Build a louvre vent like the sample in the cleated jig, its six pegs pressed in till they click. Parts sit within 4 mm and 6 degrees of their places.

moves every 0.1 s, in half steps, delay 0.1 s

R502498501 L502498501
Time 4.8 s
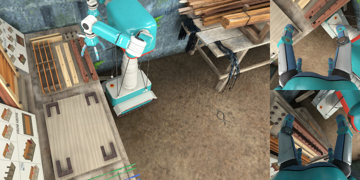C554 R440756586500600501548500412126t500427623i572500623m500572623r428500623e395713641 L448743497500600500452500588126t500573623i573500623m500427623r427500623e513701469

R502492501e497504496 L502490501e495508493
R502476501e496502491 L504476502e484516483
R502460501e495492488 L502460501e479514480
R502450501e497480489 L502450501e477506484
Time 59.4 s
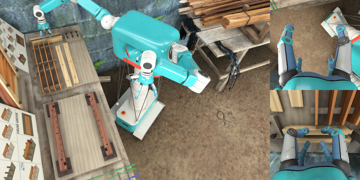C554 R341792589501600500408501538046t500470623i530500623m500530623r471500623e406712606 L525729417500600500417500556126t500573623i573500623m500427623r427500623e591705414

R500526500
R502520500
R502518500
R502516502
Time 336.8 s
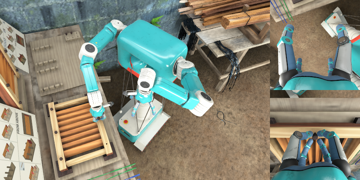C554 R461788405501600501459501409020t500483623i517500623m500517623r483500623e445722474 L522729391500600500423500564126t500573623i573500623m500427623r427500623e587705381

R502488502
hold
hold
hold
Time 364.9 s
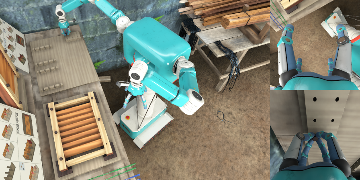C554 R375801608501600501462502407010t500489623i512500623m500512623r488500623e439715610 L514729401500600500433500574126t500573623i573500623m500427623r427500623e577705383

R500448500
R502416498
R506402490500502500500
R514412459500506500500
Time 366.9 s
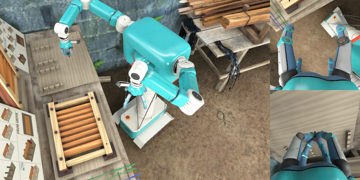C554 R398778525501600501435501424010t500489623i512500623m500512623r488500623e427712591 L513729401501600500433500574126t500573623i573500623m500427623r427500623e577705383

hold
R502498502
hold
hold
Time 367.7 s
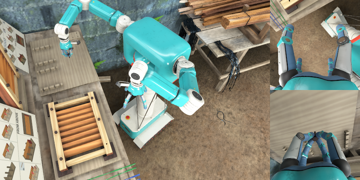C554 R398778523501600501435501424010t500489623i512500623m500512623r488500623e426712589 L514729401501600500433500574126t500573623i573500623m500427623r427500623e577705383

R500498498 L502498500 B506501539
R502498496 L504498500 B507502550
L502498498 B509503558
B511505565
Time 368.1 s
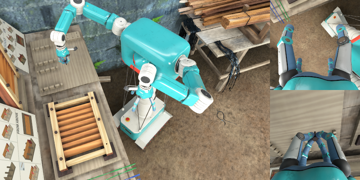C554 R396778503501600501444501417010t500489623i512500623m500512623r488500623e416713575 L526729396501600500424500565126t500573623i573500623m500427623r427500623e588705385

B512507567
R500498498 L502498500 B513509567
B513512562
B513514558
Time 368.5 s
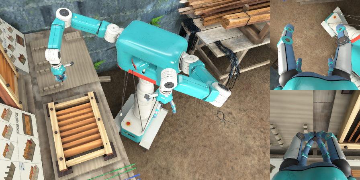C554 R397778464501600501466501406010t500489623i512500623m500512623r488500623e401713540 L549729391500600500411500545126t500573623i573500623m500427623r427500623e612705395

B513517552
B512519545
B511521536
R500496504 L499498502 B509523527
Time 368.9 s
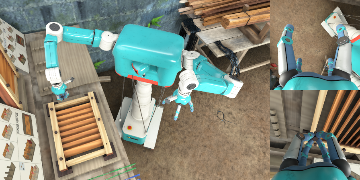C554 R406778430500600501486501401010t500489623i512500623m500512623r488500623e393713504 L569729390500600501403500525126t500573623i573500623m500427623r427500623e631705408

B506525515
R499496504 B504526506
B501527499
R499496504 L499496504
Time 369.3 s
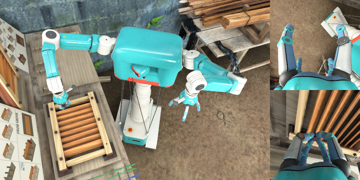C554 R410778418500600501493501400010t500489623i512500623m500512623r488500623e392713487 L576729389500600501402500519126t500573623i573500623m500427623r427500623e637705413

hold
hold
L501498498
hold
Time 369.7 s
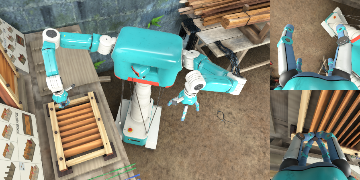C554 R409778420500600501492501400010t500489623i512500623m500512623r488500623e392712489 L574729389500600500402500520126t500573623i573500623m500427623r427500623e636705412

R501498503
hold
hold
R518498488500502500500 B500500500
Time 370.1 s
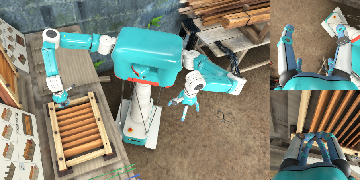C554 R409778420500600501492501400010t500489623i512500623m500512623r488500623e392713489 L574729389500600500402500520126t500573623i573500623m500427623r427500623e636705412

R538498472500506500500
R558498452500508500500
R576498440497510501500
R587498433497512501500 L504496505
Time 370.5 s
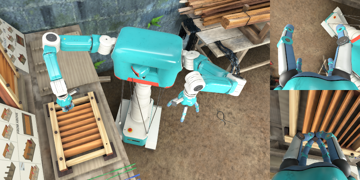C554 R418778412500600501487501401010t500489623i512500623m500512623r488500623e394713482 L574729389500600500402500520126t500573623i573500623m500427623r427500623e636705411

R591500428497512501500
R590500430497512501500e548500414
R590498433498514499500
R589498435498514499500
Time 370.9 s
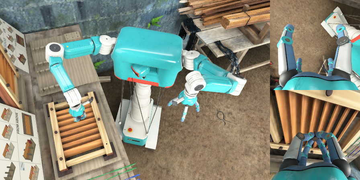C554 R437779397500600499478499402010t500489623i512500623m500512623r488500623e402714463 L575729389500600501402500520126t500573623i573500623m500427623r427500623e636705412

R589500432497514501500 L499498502
R586500432497514501500 L497498501
R588498434497512501500
R589500432497512501500t500510494i487500493r513500493e591506433 L499496502
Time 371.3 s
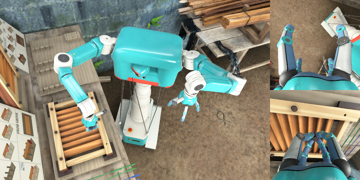C554 R456779382500600499468499405010t500489623i512500623m500512623r488500623e416716446 L574729389500600500402500520126t500573623i573500623m500427623r427500623e636705412

R585500434497512501500
R574502444497510501500
R561508456500508500500 L501498503
R534516475500506500500
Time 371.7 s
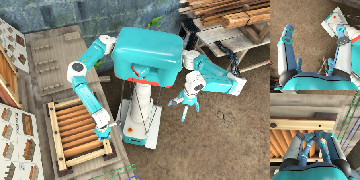C554 R473780368499600498461498408010t500489623i512500623m500512623r488500623e436719433 L574729389500600500402500520126t500573623i573500623m500427623r427500623e636705412

R514520490
R500512500497500501500
hold
R501498503
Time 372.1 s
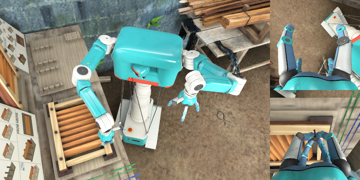C554 R476784366499600498459497409010t500489623i512500623m500512623r488500623e442722430 L574729389500600500402500520126t500573623i573500623m500427623r427500623e636705412

hold
hold
hold
hold
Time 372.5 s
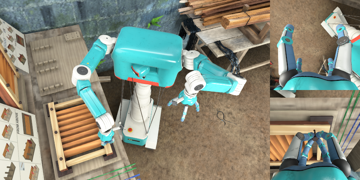C554 R476784366499600497459497409010t500489623i512500623m500512623r488500623e442722430 L574729389500600501402500520126t500573623i573500623m500427623r427500623e636705412

hold
hold
R497498501504500498500
R494500498508500496500
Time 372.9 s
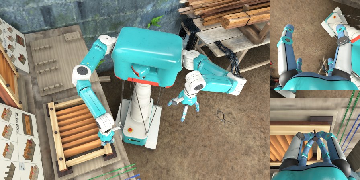C554 R476784366499600498459497409010t500489623i512500623m500512623r488500623e442722430 L574729389500600501402500520126t500573623i573500623m500427623r427500623e636705412

R496502499
R499504502
R501504503
R499504502
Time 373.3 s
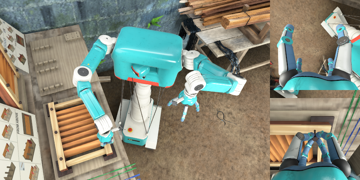C554 R476785366501600501459501409010t500489623i512500623m500512623r488500623e443724429 L574729389500600501402500520126t500573623i573500623m500427623r427500623e636705412

R500504500
R500506500
R501506503
R501506503
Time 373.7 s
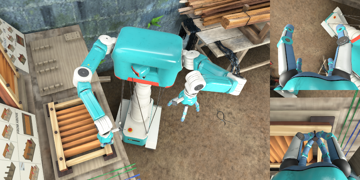C554 R476787365501600501459501409010t500489623i512500623m500512623r488500623e443725429 L574729389500600501402500520126t500573623i573500623m500427623r427500623e636705412

R501506503
R501508503
R502508504
R502508504
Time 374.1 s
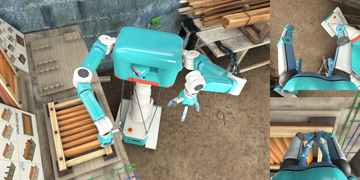C554 R476789366501600501459501409010t500489623i512500623m500512623r488500623e443726429 L574729389500600500402500520126t500573623i573500623m500427623r427500623e636705412

R501508503
R501508503
hold
hold
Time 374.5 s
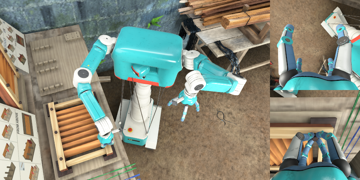C554 R476790366501600501459501409010t500489623i512500623m500512623r488500623e442727429 L574729389500600500402500520126t500573623i573500623m500427623r427500623e636705412

hold
Rt500507497i490500496m500489495r510500495
Rt500502499i497500499m500496499r504500499
Rt500499500i501500500m500501500r499500500
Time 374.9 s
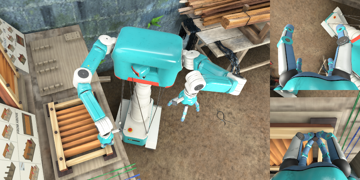C554 R476790366501600501459501409011t500488623i512500623m500513623r488500623e442727429 L574729389500600500402500520126t500573623i573500623m500427623r427500623e636705412

Rt500498500i502500500m500502500r498500500
Rt500497499i503500499m500503499r497500499
Rt500497499i503500499m500503499r497500499
Rt500498500m500503500r497500500
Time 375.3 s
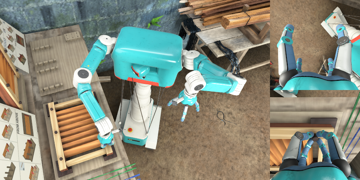C554 R476791366500600501459501409016t500486623i515500623m500515623r485500623e442727429 L574729389500600501402500520126t500573623i573500623m500427623r427500623e636705412

Rt500498500i502500500
Rm500501500
R502484501t500499500
R499474502
